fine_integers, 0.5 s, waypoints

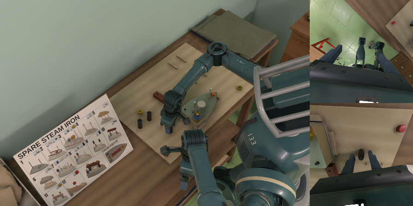R 441 -112 46, 0 -1 -100, 20 98 -1, 40. L 299 187 266, 0 0 -100, 0 -100 0, 110. Base. Camera 245 739 1361, 18 -58 -79, -95 -31 0
44130,-11183,4635,-3210,-31244,90,3976,29950,18654,26555,31415,24,13,11000,0,0,0

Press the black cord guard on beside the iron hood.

44040,-11221,2727,-3215,-31254,82,0,29947,18649,26555,31416,23,13,11000,-2,-1,0
